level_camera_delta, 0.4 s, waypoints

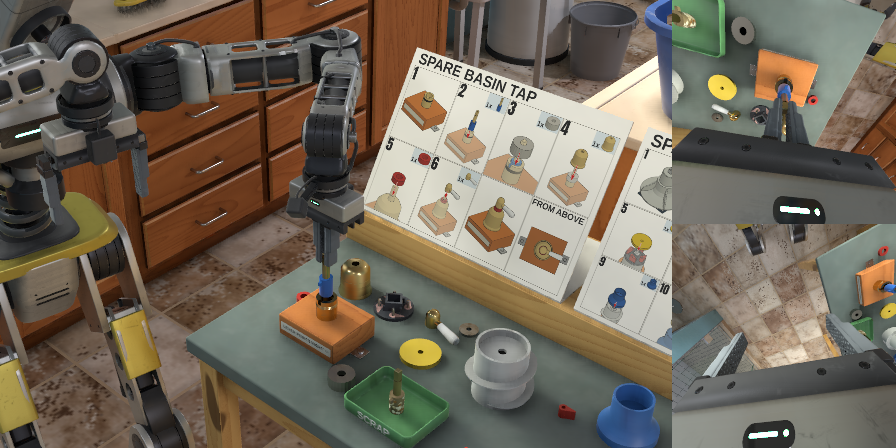R -314 711 1146, 0 100 0, 82 0 57, 110. L -15 896 1283, 0 100 0, -74 0 67, 7. Base. Camera 1052, 0 55 84, 100 0 0

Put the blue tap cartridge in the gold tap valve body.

L500506500500500500493
